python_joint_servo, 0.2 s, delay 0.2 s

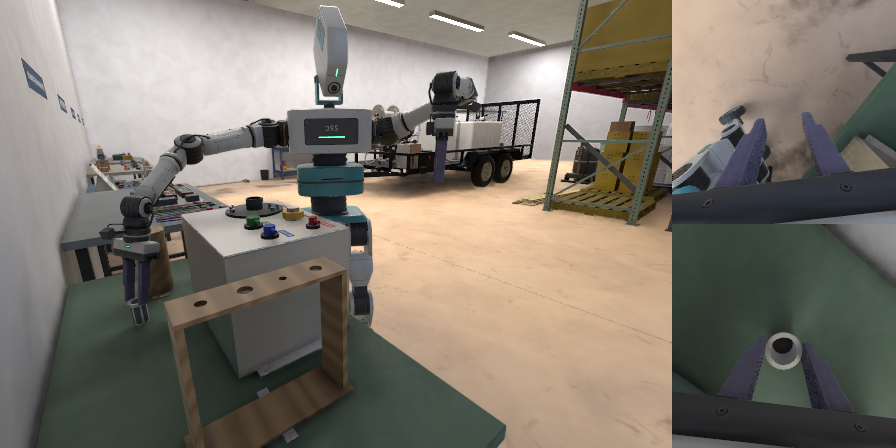R joints 77 60 -112 50 -77 49 20, 515 -604 80, 18 -10 -98, -50 -86 0, 46. L joints 130 50 -122 97 -66 88 -69, 462 290 388, 0 0 -100, 95 -33 0, 47. Torso joints 397. Base. Camera 1362 -122 522, -95 10 -28, 11 99 -2
right.servo_j([1.340, 1.044, -1.948, 0.876, -1.351, 0.862, 0.352])
right.gripper.move(0.046)
left.servo_j([2.271, 0.873, -2.129, 1.697, -1.146, 1.531, -1.212])
left.gripper.move(0.047)
torso.move(0.397)
base.move(0.000, 0.000, 0.000)

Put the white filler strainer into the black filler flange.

right.servo_j([1.414, 1.090, -1.954, 0.953, -1.399, 0.912, 0.392])
right.gripper.move(0.044)
